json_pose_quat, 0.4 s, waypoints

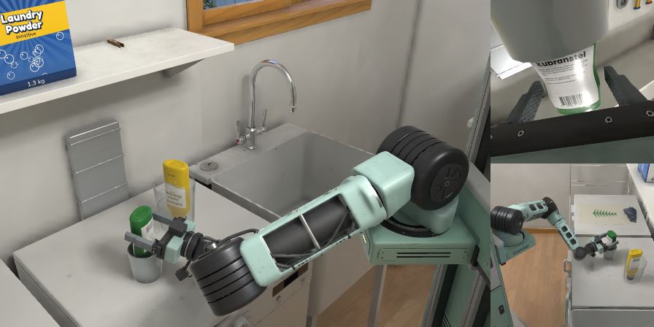R 779 -337 1002, 92 -32 21, 32 95 0, 89. Camera 539 613 1694, -1 -88 -48, -100 1 0
{"arm": {"position": [0.779, -0.337, 1.002], "rotation": [0.767, 0.102, 0.620, -0.129], "gripper": 0.089}}

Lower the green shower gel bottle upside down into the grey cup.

{"arm": {"position": [0.778, -0.337, 1.002], "rotation": [0.768, 0.103, 0.619, -0.129], "gripper": 0.110}}
